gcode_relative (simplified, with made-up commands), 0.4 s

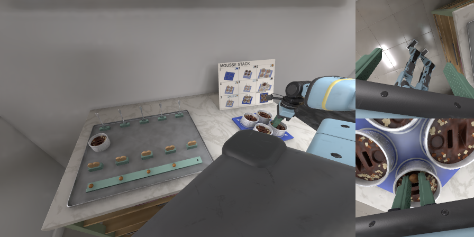R 191 -767 61, 0 -1 -100, 37 -93 1, 15. L 303 332 335, -1 0 -100, 49 -87 -1, 110. Base. Head -39 42. Camera 150 -53 536, 57 -47 -67, -64 -77 0

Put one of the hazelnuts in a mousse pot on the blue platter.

T1 G91 G1 X0.0 Y-0.2 Z-0.4 A0.0 B0.0 C0.0 S24.7
